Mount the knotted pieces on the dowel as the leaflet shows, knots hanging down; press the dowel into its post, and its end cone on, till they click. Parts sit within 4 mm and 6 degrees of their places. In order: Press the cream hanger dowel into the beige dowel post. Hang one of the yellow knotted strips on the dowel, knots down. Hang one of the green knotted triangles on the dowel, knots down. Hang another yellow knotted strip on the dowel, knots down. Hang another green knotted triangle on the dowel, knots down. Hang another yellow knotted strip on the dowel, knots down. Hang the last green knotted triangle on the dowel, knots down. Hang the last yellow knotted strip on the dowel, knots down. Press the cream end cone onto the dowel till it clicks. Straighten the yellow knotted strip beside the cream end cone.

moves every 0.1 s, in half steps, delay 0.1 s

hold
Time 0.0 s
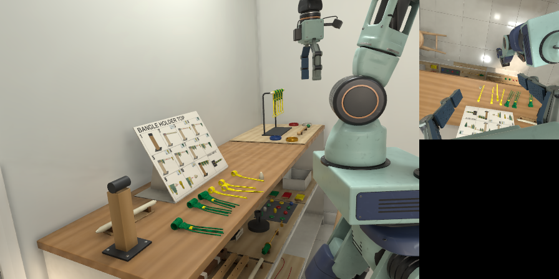C512 R583508506500600500494500400138e614432424

Re509504504
Re527510509
Re538514513
hold
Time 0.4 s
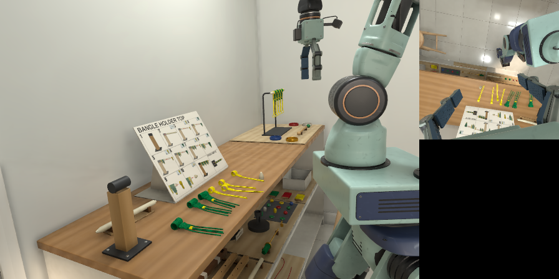C512 R583508506500600500494500400138e618434426

Re513506505
hold
hold
hold
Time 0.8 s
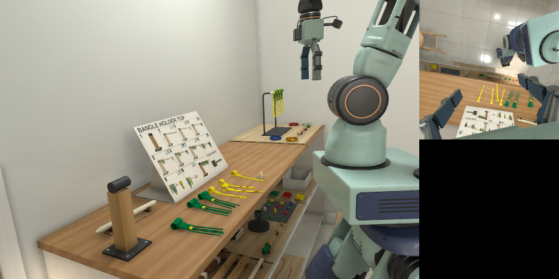C512 R583508506500600500494500400138e620435427

hold
B500500495
B500500484
B500500468
B500500453
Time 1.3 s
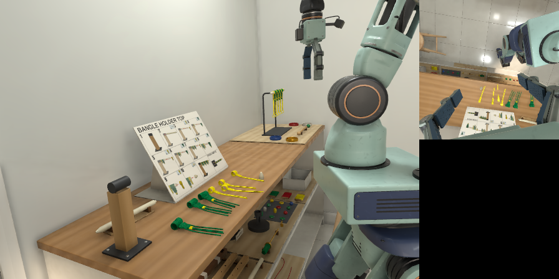C512 R587508507500600500489500401138e620435425

B500500441
B500500433
B500500430
B500500431
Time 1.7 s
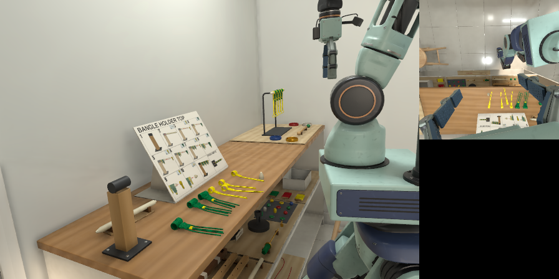C512 R603508506500600500471500404138e620435420

B500500435
B500500444
B500500457
B500500472
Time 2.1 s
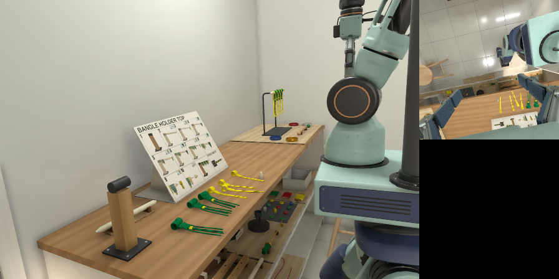C512 R617508502499600500454500411138e618435415

B500500487
hold
hold
hold
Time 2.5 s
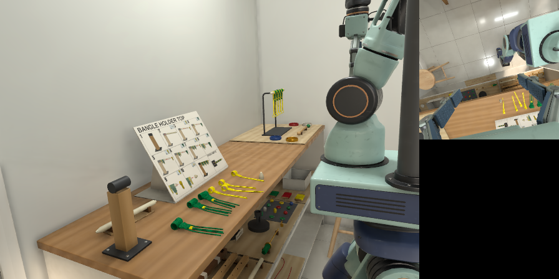C512 R618508502500600500453500412138e618435414

hold
R471510492500510500460
R439522485500520500460
R407532479500528500460e488498488
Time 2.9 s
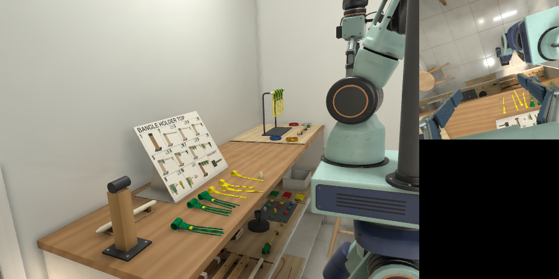C512 R609511500500600500444500417124e616434413

R387538475500534500460e495500491
R379542474499536502460e496498498
R377542473499538502460e498498510
R377542473499538502460e494494519
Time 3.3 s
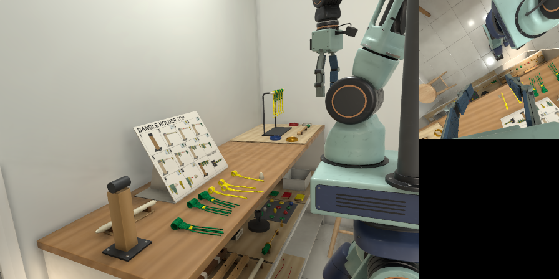C512 R584520494501600500424501435067e615434413

R376542470499538502470e489490528
R376542470501538503500e475486533
R375542472500538504500e458482534
R375542472500536504500
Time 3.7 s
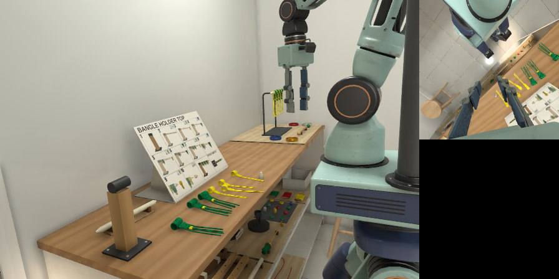C512 R561528488501600500410501456044e608431420

R377542473498536504500
R378544471498534504500
R378544471500530504500
R378544471501528503500
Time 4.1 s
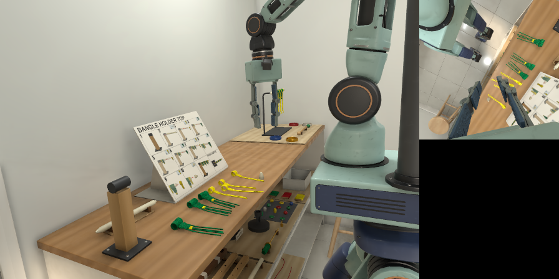C512 R535537482501600500402501480044e591427428

R378546471501526503500
R376548470500524504500
R377546468500524504500
R378546471500524504500
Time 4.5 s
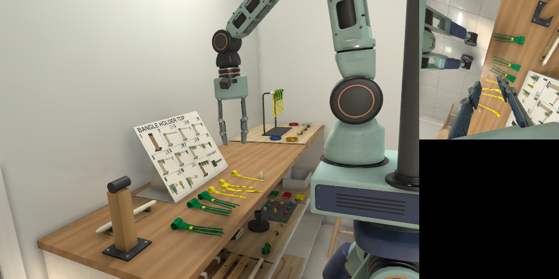C512 R510548475501600500400501499044e570428436

R378548471500524504500
R378548471500524504500
R377546468501524503500
R377546468499524502500
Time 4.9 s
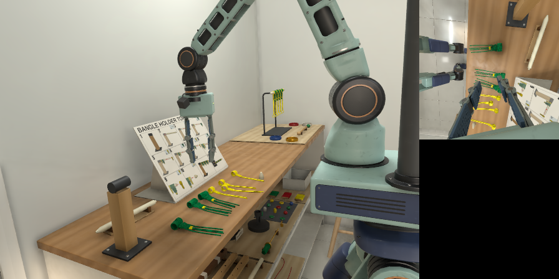C512 R484558468501600500402501518044e547436439

R378548471498524504500
R378548471500524504500
R378546471501522503500
R376546470501522503500
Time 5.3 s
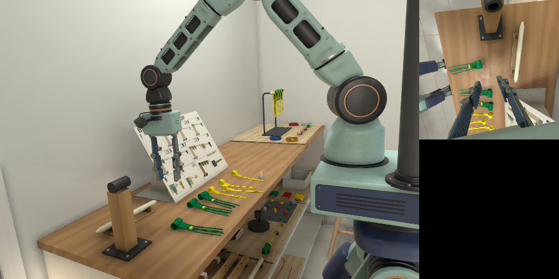C512 R455569460501600499407502537044e526449439

R378548471501524503500
R380548470500524504500
R384546471502522505500
R403536477501518503500
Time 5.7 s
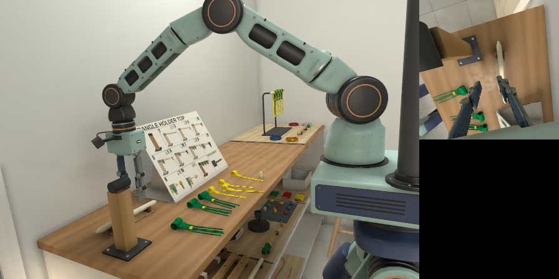C512 R431579454501600500415501552044e508469436

R431524484501512503500
R462512493500506504500
hold
R497498501501500503500
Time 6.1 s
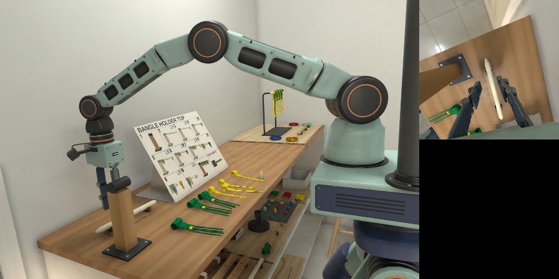C512 R424582452500600500417500556044e503478435

hold
hold
hold
R502518505
R505538509500502500500
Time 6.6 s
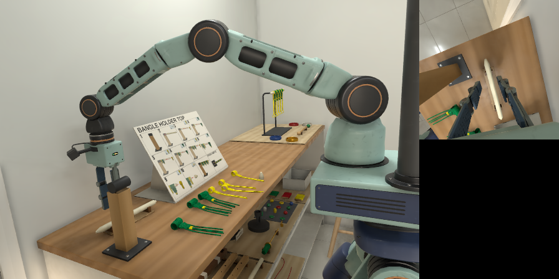C512 R424582452500600500417500556044e503478435

R506550507
R501546503
R502538501
R500524500
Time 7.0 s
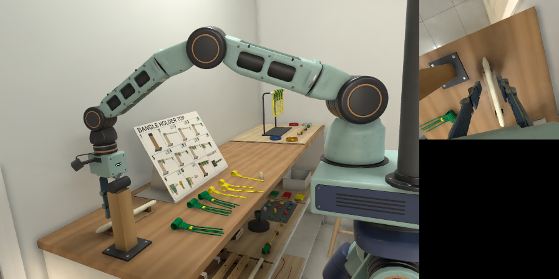C512 R425592453500600500418500557044e501483436

R500512500
R500504500
R500500500
hold
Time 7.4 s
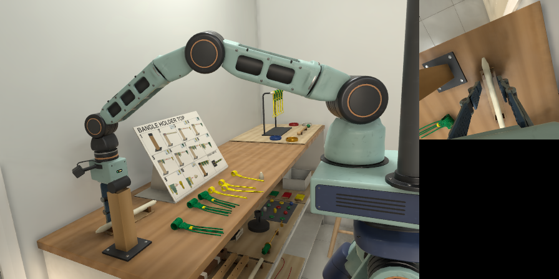C512 R425594454500600500418500557044e500484436

R500500500500500500460
R500500500500500500460
R500500500500500500460
R500500500500500500465
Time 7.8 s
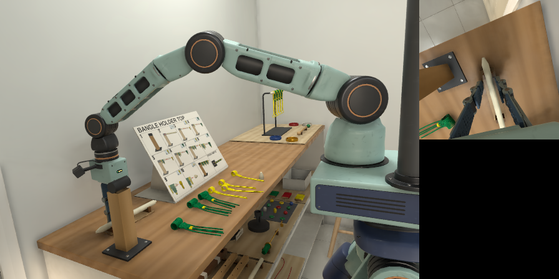C512 R425594454500600500418500557022e500484436

hold
hold
R500494500
R500472500
